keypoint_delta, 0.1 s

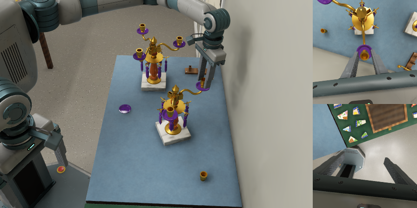R -258 641 384, 0 100 0, -50 0 -87, 128. L 185 811 930, -5 100 -2, -41 0 91, 39. Base. Camera 1821, 0 71 71, 100 0 0

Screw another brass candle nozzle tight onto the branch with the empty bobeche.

R500500500 L500500500471498474527503527 B500500500
